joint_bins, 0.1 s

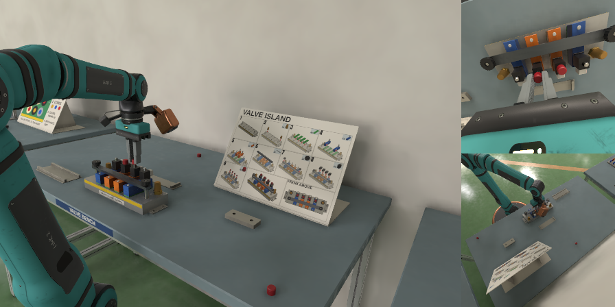R joints -15 -25 125 0 80 28, 390 89 124, 0 0 -100, 22 98 0, 17. Camera -385 -568 469, 88 37 -31, 40 -92 4

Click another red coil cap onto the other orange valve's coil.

128 128 129 128 127 128 18
